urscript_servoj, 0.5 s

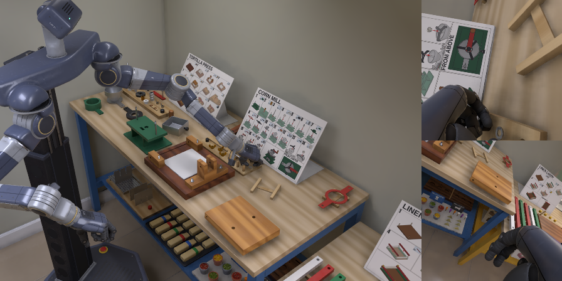R joints 97 63 -79 101 91 -78 -46, 391 -374 207, 0 0 -100, 71 71 0, 44, tips 15 17 124, 24 77 125, 6 77 126, -10 40 66, -21 39 59. L joints 35 68 -113 40 38 -44 55, 643 428 16, -11 39 -91, -95 -31 -2, 7, tips 18 -31 106, 18 -63 107, 6 -44 74, -10 -40 66, -22 -39 60. Torso joints 691. Base. Camera 1046 -1105 1172, -31 78 -54, 93 37 1
servoj([1.6909, 1.0981, -1.3792, 1.7580, 1.5908, -1.3665, -0.8107]) # right
rq_move(137) # right
set_thumb([0.015, 0.017, 0.124]) # right
set_index([0.024, 0.077, 0.125]) # right
set_middle([0.006, 0.077, 0.126]) # right
set_ring([-0.010, 0.040, 0.066]) # right
set_little([-0.021, 0.039, 0.059]) # right
servoj([0.6060, 1.1900, -1.9720, 0.7004, 0.6635, -0.7760, 0.9557]) # left
rq_move(237) # left
set_thumb([0.018, -0.031, 0.106]) # left
set_index([0.018, -0.063, 0.107]) # left
set_middle([0.006, -0.044, 0.074]) # left
set_ring([-0.010, -0.040, 0.066]) # left
set_little([-0.022, -0.039, 0.060]) # left
set_torso([0.691])
set_base([0.000, 0.000, 0.0000])

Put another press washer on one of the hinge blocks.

servoj([1.6899, 1.0983, -1.3792, 1.7572, 1.5906, -1.3664, -0.8104]) # right
set_middle([0.006, 0.076, 0.126]) # right
servoj([0.5914, 1.1720, -1.9698, 0.6711, 0.6538, -0.7599, 0.9619]) # left
rq_move(238) # left
set_thumb([0.018, -0.033, 0.106]) # left
set_index([0.018, -0.060, 0.108]) # left
set_middle([0.006, -0.044, 0.075]) # left
set_base([0.000, 0.000, 0.0003])
